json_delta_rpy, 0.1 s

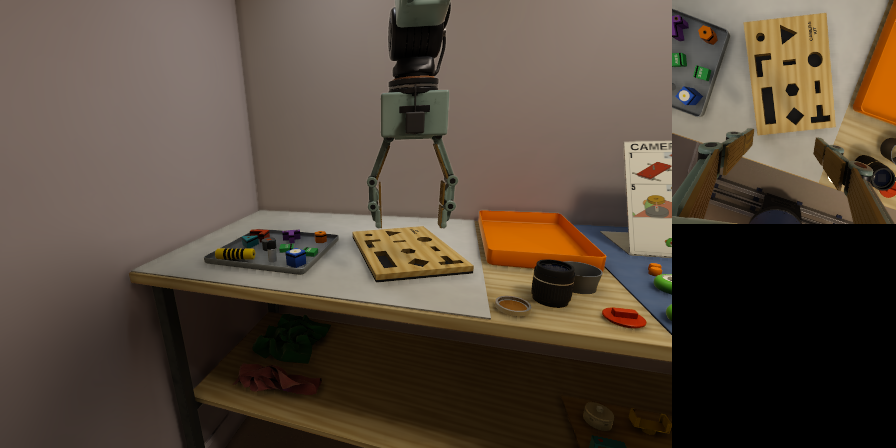R 1004 270 136, 0 0 -100, 20 -98 0, 115. Base. Camera 326 193 327, 90 32 -29, 32 -95 -4

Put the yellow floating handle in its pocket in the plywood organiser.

{"base": {"forward": 0.0, "left": 30.2, "turn_left": 0.0}}
